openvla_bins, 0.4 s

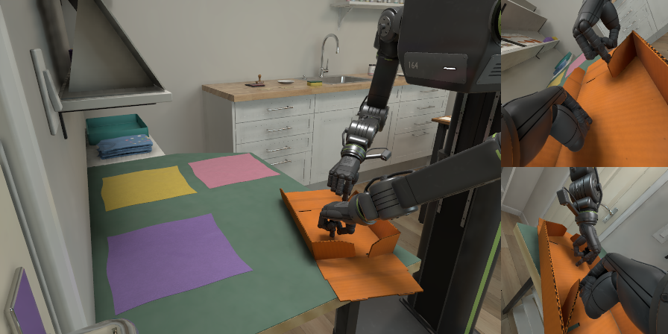R 243 89 822, -13 98 16, -54 6 -84, 0, tips 18 37 67, 14 41 105, 5 36 63, -8 34 55, -19 32 50. L 193 158 742, -12 85 52, 60 48 -64, 0, tips 18 -37 67, 14 -40 105, 5 -36 62, -8 -33 56, -19 -33 51. Base. Camera 435, -1 -93 -37

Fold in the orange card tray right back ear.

120 123 137 128 128 128 0 128 128 128 128 127 128 128 128 128 128 128 128 128 128 128 128 128 128 128 128 128 0 128 128 128 128 128 128 128 128 128 128 128 128 128 128 128 128 128 128
